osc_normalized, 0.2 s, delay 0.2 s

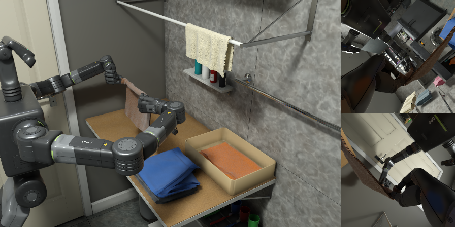R 504 -78 1199, 37 93 4, -92 37 -15, 0, tips 21 41 124, 17 53 124, 7 45 63, -10 42 56, -22 42 51. L 503 172 1200, 45 -89 4, 88 45 14, 0, tips 19 -41 124, 17 -52 125, 7 -45 63, -10 -43 56, -22 -42 51. Base. Camera -52 -1256 1806, 44 77 -46, 86 -50 -1

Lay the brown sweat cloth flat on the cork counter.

[-0.005, 0.015, -0.051, -0.027, -0.189, 0.011, 1.00, 0.000, 0.000, 0.000, 0.000, 0.000, 0.000, 0.000, 0.000, 0.000, 0.000, 0.000, 0.000, 0.000, 0.000, 0.000, -0.010, 0.017, -0.053, 0.063, -0.195, 0.011, 1.00, 0.000, 0.000, 0.000, 0.000, 0.000, 0.000, 0.000, 0.000, 0.000, 0.000, 0.000, 0.000, 0.000, 0.000, 0.000, 0.000, 0.000, 0.000]
